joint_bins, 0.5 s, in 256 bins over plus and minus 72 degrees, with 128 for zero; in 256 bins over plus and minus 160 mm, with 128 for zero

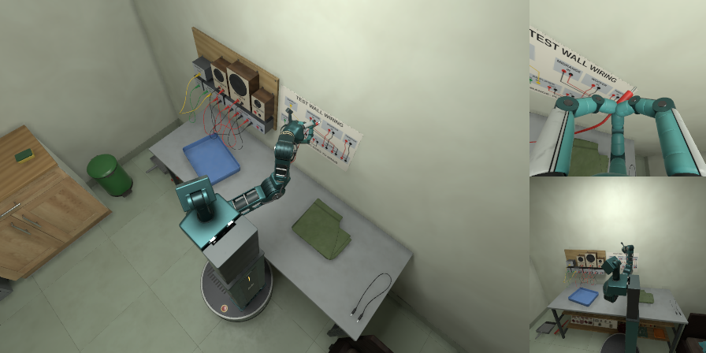R joints 113 100 79 56 -109 96, -28 -563 701, -15 -93 -32, -98 11 13, 0, tips 0 -10 138, 4 2 134, -9 5 138. Torso joints 555. Base. Camera -440 150 1620, 36 -37 -86, -72 -69 0

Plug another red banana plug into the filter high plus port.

128 128 128 128 128 128 5 128 128 128 128 128 128 128 128 128 128 155 128 128
